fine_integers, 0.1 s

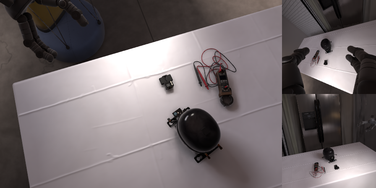R 693 -542 1253, 84 -16 -52, -46 -72 -52, 118, tips 0 -74 177, 15 67 178, -15 67 178. Camera 1042 -761 1827, -14 28 -95, 89 45 0
69273,-54235,125261,-23315,10554,-13993,11842,0,-7359,17678,1517,6734,17812,-1517,6734,17812

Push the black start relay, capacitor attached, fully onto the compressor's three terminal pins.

70611,-54026,124649,-22372,10676,-13089,10143,0,-6658,17678,1517,5534,17812,-1517,5534,17812
